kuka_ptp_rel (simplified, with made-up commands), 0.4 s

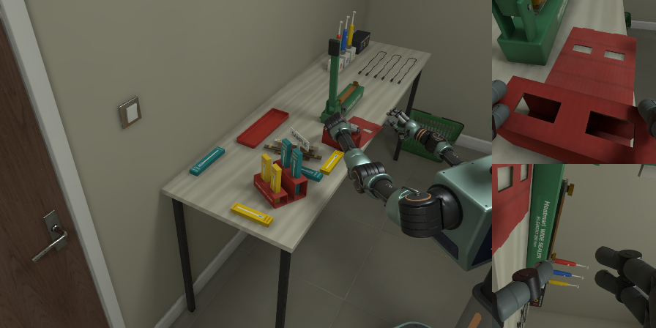R joints 34 15 57 -70 23 66, 806 -310 89, 96 26 7, -14 27 95, 36, tips 0 -27 146, 12 27 147, -12 26 147. L joints 63 -14 35 31 -54 42, 804 -47 107, 56 -61 -56, -75 -66 -4, 115, tips 0 66 146, 12 -66 147, -12 -66 147. Torso joints 638. Base. Camera -489 971 1130, 73 -31 -61, -39 -92 0

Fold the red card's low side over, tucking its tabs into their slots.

R: PTP_REL {A1 0.09, A2 -0.03, A3 -0.14, A4 -0.01, A5 0.02, A6 -0.05}
R: GRIP(37.1)
L: PTP_REL {A1 -3.31, A2 1.64, A3 5.29, A4 3.90, A5 -2.51, A6 -0.84}
L: GRIP(114.9)
